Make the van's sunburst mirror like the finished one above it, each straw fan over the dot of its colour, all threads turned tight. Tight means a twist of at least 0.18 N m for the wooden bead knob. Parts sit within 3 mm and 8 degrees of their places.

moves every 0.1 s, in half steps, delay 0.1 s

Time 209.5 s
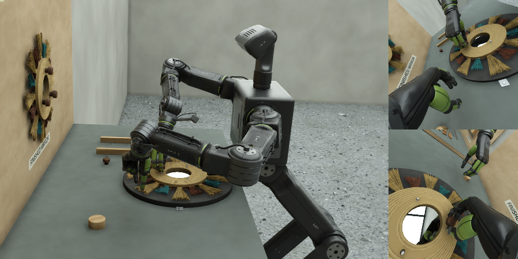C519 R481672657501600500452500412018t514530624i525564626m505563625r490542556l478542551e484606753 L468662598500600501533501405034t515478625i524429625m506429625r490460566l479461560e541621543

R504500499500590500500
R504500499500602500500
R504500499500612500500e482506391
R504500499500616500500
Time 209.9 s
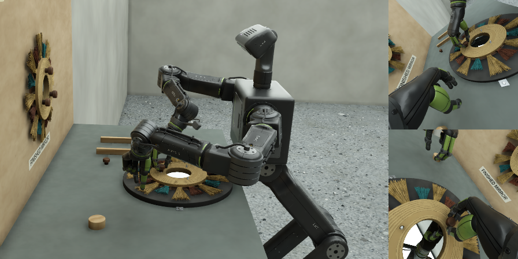C519 R481672657501600499405501467018t513529624i525563626m505562625r490543556l478542551e480609737 L469662598500600501532501405034t515478625i524429625m506429625r490460566l479461560e541621543

R504498497502614500500e497502383
R504498497502598498500e507480400
R504498497502574500500t507519494
R504498499500542500500
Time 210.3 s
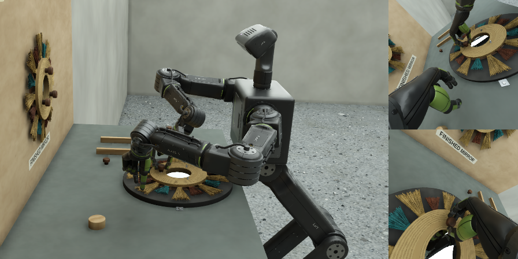C519 R481672657500600500408500540018t512530624i525563626m505563625r490543556l478542551e480607717 L469662598500600501533501405034t515478625i524429625m506429625r490460566l479461560e541621543

hold
hold
hold
R502498500500500500500
hold
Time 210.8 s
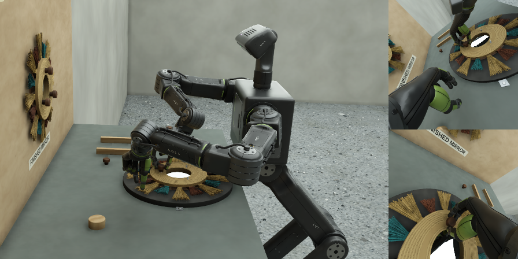C519 R481672657500600500410500543018t513529624i525563626m505563625r490543556l478542551e480608716 L469662598500600501532501405034t515478625i524429625m506429625r490460566l479461560e541621543

hold
hold
R502498498500496498500t506516496i498490497m501494498e503490496
R503498496500492498500t503507499i499496499m500497499e502480500
